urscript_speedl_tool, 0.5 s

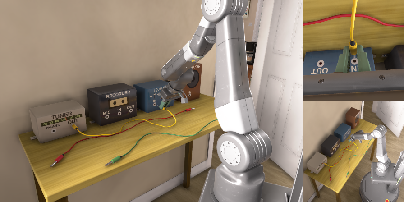R 62 395 1059, -35 83 44, -78 0 -62, 13. Camera 446, 0 33 94, 100 -1 0

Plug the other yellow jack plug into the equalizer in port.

speedl(in_tool([-0.041, -0.003, 0.028, 0.00, 0.00, 0.00]), a=5)
rq_move(255)
